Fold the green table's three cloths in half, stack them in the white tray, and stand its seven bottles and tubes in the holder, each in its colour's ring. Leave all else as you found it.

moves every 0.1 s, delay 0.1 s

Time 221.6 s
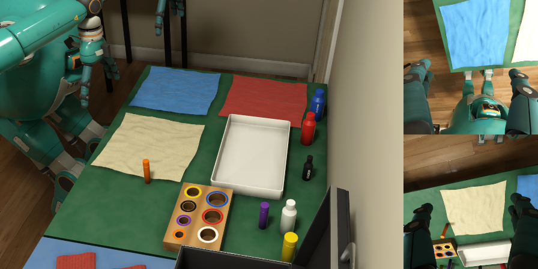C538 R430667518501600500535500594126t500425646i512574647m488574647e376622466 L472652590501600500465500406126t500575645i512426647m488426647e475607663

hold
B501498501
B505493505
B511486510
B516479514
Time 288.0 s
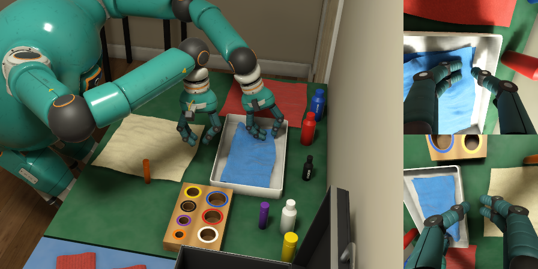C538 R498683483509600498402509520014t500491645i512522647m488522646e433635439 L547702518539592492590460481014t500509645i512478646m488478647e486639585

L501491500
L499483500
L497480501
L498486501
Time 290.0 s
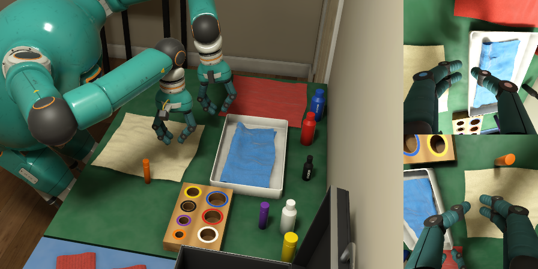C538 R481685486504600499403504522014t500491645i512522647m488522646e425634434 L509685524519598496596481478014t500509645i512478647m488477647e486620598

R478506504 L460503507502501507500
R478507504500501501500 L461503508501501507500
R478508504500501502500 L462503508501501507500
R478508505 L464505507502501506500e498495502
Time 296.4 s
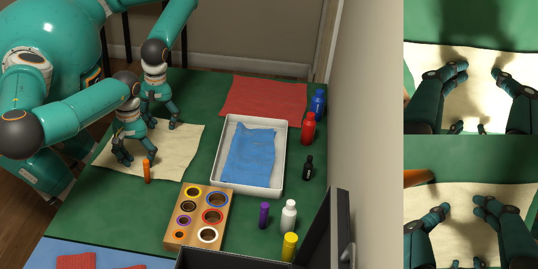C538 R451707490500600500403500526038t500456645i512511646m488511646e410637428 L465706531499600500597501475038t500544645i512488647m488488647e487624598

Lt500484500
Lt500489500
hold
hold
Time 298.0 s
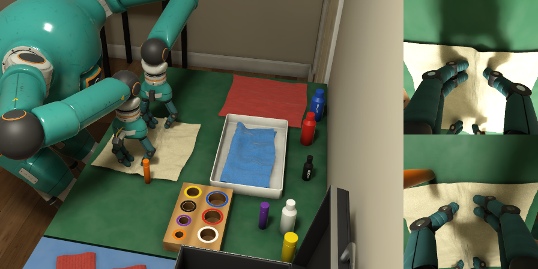C538 R452707490500600500403500526020t500474646i512512646m488512646e410637428 L466706531500600500597500475022t500528646i512489647m488488647e487624598

Rt500505499
Rt500494501
Rt500489503
Rt500491502
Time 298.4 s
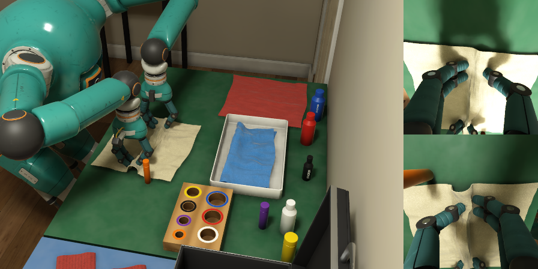C538 R451707490500600500403499526012t500482644i512511646m488511646e410637428 L466706531500600500597500475022t500528646i512489647m488488647e487624598

Rt500494501
hold
Lt500490500
Lt500484498
hold
Lt500483496
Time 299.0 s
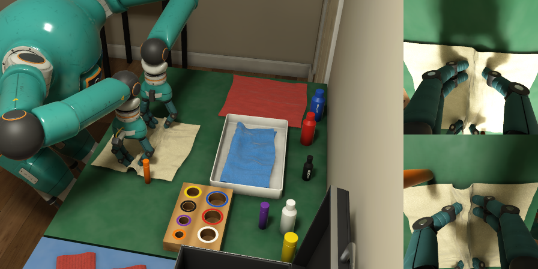C538 R451707490500600500403500526015t500478644i512510646m488510646e410637428 L466706531500600500597500475017t500523646i512489647m488488647e487624598

Lt500484496
L500501500t500486496
hold
hold
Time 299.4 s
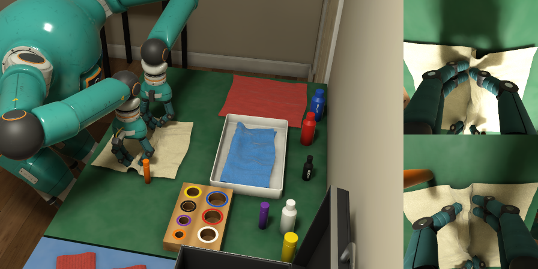C538 R451707490500600500403500526015t500478644i512510646m488510646e410637428 L465706531499600500597501475000t500503642i512489647m488489647e487624598

hold
hold
Rt500511501
Rt500514499
Rt500514498
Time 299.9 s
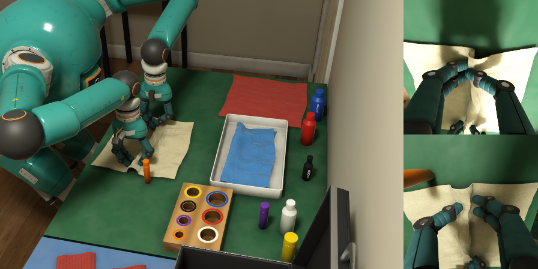C538 R452707489500600500403500526014t500480645i512511646m488511646e410637428 L465706531499600500597501475000t500499640i512489646m488489646e487624598

Rt500517495
R498503500t500515494
Rt500510496
hold
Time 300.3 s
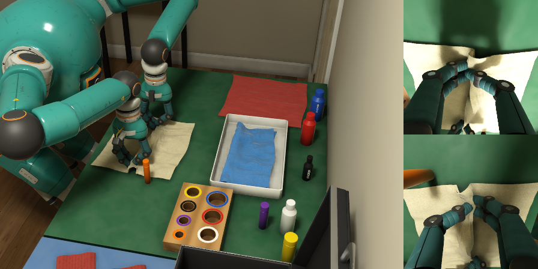C538 R452707489500600500403500526000t500496642i512510646m488510646e410637428 L465706531499600500597501475000t500499640i512489646m488489646e487624598

hold
hold
Li500512494m500512494
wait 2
Li500508495m500508495
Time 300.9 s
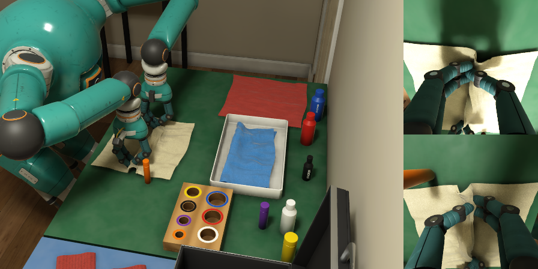C538 R452707489500600500403500526000t500497642i512510646m488510646e410637428 L465706532499600500597501475000t500500641i512496643m488496643e487624598

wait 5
Ri500488494m500488494
hold
hold
Ri500489494m500489494
hold
hold
hold
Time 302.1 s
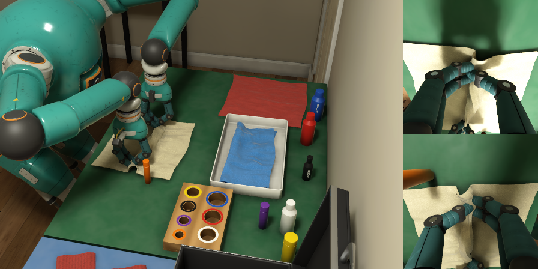C538 R452707489500600500403500526000t500496641i512507644m488508644e410637428 L465706531499600500597501475000t500501641i512498642m488497642e487624598

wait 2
L500496500
L499491500
L499489500
L498490500501500501500
L499494500
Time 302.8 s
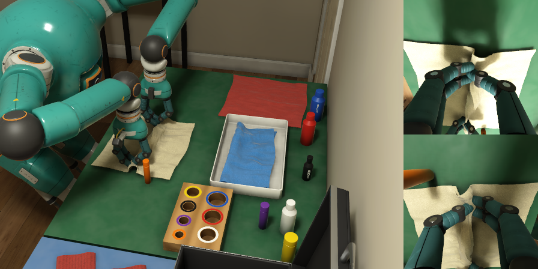C538 R452707489500600500403500526000t500496641i512507644m488508644e410637428 L465703531499600500597501475000t500501641i512498642m488497642e487623599

hold
hold
L500500500t500511505i500491505m500492505
Lt500514504
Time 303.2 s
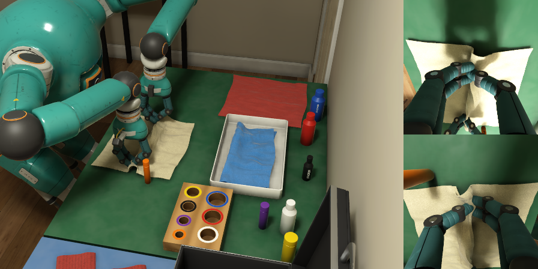C538 R452707489500600500403500526000t500496641i512507644m488508644e410637428 L465701532498600501597502475000t500502641i512498642m488497642e486622599

Lt500514503m500492504
Lt500513501
Lt500513501
Lt500514501
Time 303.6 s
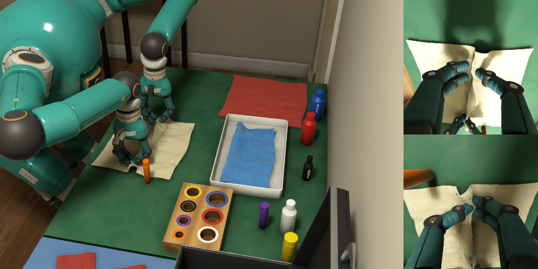C538 R452707489500600500403500526000t500496641i512507644m488508644e410637428 L465701532498600501597502475011t500517645i512489646m488489646e486622599

Lt500515500
Lt500512500
hold
hold
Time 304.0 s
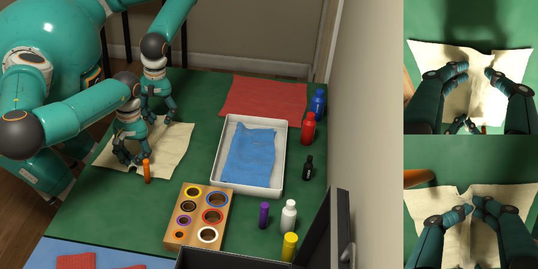C538 R452707489500600500403500526000t500496641i512507644m488508644e410637428 L465701532498600501597502475027t500533645i512489647m488489646e486622599

hold
hold
hold
L498501500
L496503501
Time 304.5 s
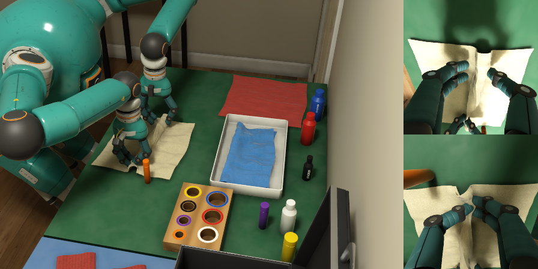C538 R452707489500600500403500526000t500496641i512507644m488508644e410637428 L465701532498600501597502475029t500535646i512489647m488489646e486622599

L496505501
L497506501
L498507500
L499507500500501500500
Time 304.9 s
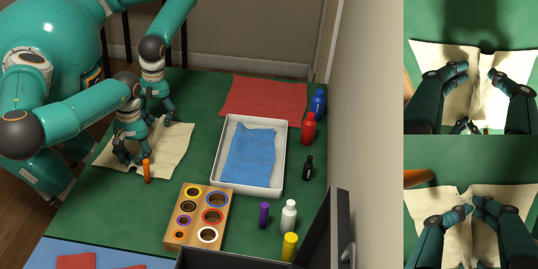C538 R452707489500600500403500526000t500496641i512507644m488508644e410637428 L463704532498600501597502475029t500535646i512489647m488489646e487623598

L500507500
L500506500
hold
hold
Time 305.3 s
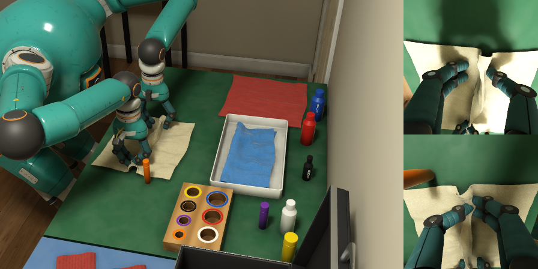C538 R452707489500600500403500526000t500496641i512507644m488508644e410637428 L463706532499600500597501474029t500535645i512489647m488489646e487624598

Lt500491500
Lt500490502
hold
Lt500489501
Lt500486500
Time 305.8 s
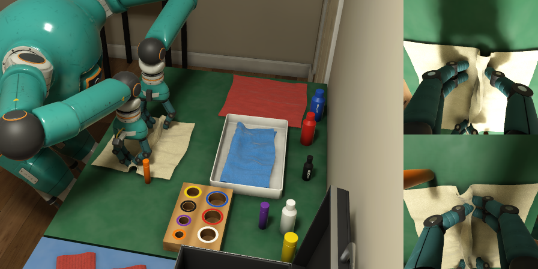C538 R452707489500600500403500526000t500496641i512507644m488508644e410637428 L464705532500600500597500474026t500532647i512489647m488489646e487624598

Lt500485499
Lt500484498
Lt500484498
Lt500484497
